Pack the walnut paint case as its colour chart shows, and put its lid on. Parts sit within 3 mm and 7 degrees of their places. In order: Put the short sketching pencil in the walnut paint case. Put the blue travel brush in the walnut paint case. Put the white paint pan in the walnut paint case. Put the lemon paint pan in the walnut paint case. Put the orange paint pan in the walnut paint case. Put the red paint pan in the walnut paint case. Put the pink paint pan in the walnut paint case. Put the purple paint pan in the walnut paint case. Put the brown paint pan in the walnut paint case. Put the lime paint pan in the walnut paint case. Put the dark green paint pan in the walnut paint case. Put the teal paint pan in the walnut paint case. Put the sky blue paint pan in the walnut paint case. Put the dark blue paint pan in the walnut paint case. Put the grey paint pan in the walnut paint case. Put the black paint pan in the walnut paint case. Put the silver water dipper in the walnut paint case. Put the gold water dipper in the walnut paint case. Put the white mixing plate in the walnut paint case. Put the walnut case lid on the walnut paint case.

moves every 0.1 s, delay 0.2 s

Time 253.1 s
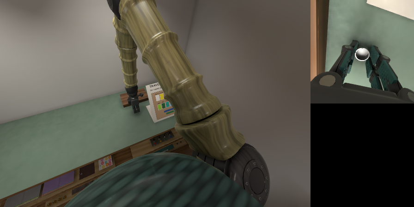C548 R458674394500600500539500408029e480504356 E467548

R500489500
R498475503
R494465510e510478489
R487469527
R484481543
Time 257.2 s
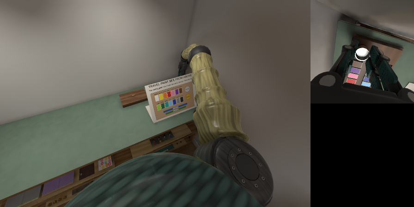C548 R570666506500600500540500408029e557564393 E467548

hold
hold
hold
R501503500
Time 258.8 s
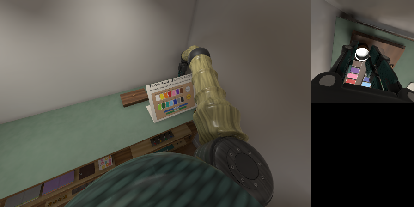C548 R572668506500600500540500408029e559567395 E467548

hold
hold
hold
hold
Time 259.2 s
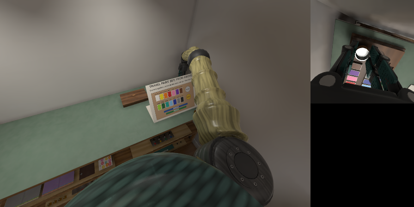C548 R572669506500600500540500408029e559568394 E467548

R500499499
hold
hold
R500500500
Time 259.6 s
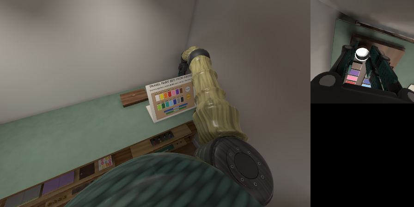C548 R572669507500600500540500408029e559569394 E467548

hold
hold
hold
hold
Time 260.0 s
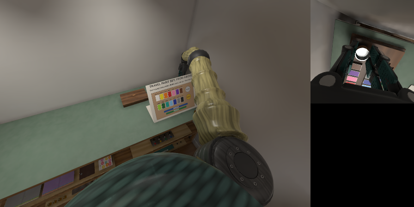C548 R572669507500600500540500408029e559569394 E467548

hold
R499498499
R499497499
hold
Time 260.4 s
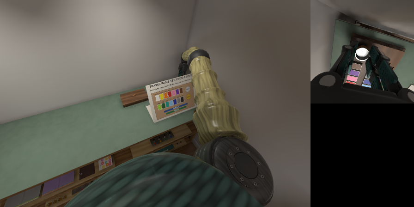C548 R572669507500600500540500408029e560569395 E467548

R499498499
hold
hold
R499499499
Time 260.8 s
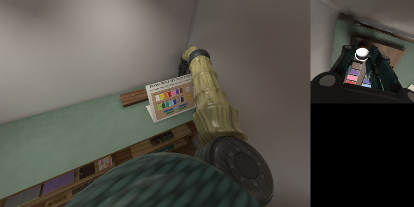C548 R572668507500600500540500408029e559568394 E467548

R499500500
R499500500
R499500499
R499500499
hold
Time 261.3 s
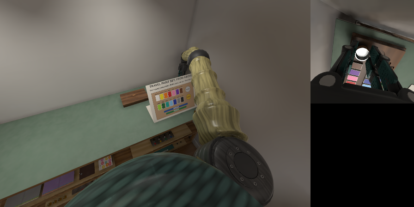C548 R572669507500600500540500408029e559569394 E467548

R499500500
R499501500
R500502499
R500501499
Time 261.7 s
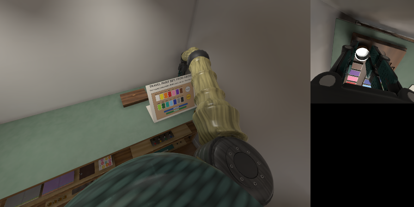C548 R572670507500600500540500408029e559570395 E467548

hold
R499499499
hold
hold
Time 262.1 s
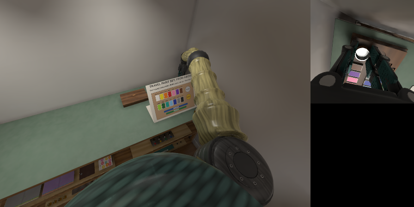C548 R572670507500600500540500408029e559570395 E467548

R500499499500499500510
R500499499500499500506
R500499499500500500500
hold
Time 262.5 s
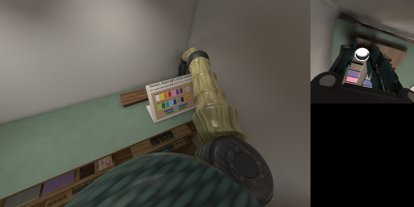C548 R572670507500600500541500409039e559570395 E467548

hold
R499499500
R499498500
R499496499
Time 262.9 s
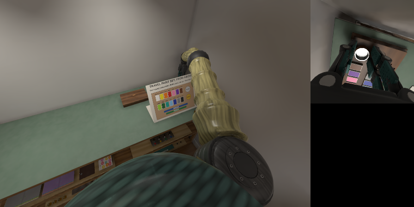C548 R572670507500600500540500409035e559571395 E467548

R500493499
R500491499
R499486495500500500511
R498480486
